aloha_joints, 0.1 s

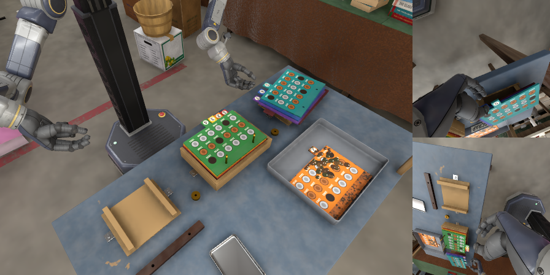R joints 61 60 -38 74 80 -106 119, 536 -352 213, 48 85 -20, -10 -18 -98, 19, tips 15 30 124, 24 64 125, 6 64 125, -10 40 66, -22 40 59. L joints 52 76 -116 101 19 -65 -84, 567 284 57, 94 33 -12, 12 3 99, 19, tips 15 -29 125, 24 -63 126, 6 -64 126, -10 -40 66, -21 -39 60. Torso joints 565. Base. Camera 1064 -380 727, -47 40 -79, 66 75 -2
[0.904, 1.319, -2.019, 1.757, 0.336, -1.137, -1.462, 0.20, 0.015, -0.029, 0.125, 0.024, -0.063, 0.126, 0.006, -0.064, 0.126, -0.010, -0.040, 0.066, -0.021, -0.039, 0.060, 1.067, 1.039, -0.656, 1.291, 1.397, -1.845, 2.082, 0.20, 0.015, 0.030, 0.124, 0.024, 0.064, 0.125, 0.006, 0.064, 0.125, -0.010, 0.040, 0.066, -0.022, 0.040, 0.059, 0.565, 0.000, 0.000, 0.000]

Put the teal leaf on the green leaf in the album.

[0.903, 1.332, -2.003, 1.663, 0.381, -1.060, -1.505, 0.20, 0.015, -0.030, 0.125, 0.024, -0.064, 0.126, 0.006, -0.064, 0.126, -0.010, -0.040, 0.066, -0.021, -0.040, 0.059, 1.067, 1.040, -0.657, 1.290, 1.397, -1.844, 2.081, 0.20, 0.015, 0.029, 0.124, 0.024, 0.065, 0.125, 0.007, 0.064, 0.125, -0.010, 0.040, 0.066, -0.022, 0.040, 0.059, 0.565, 0.000, 0.000, 0.000]
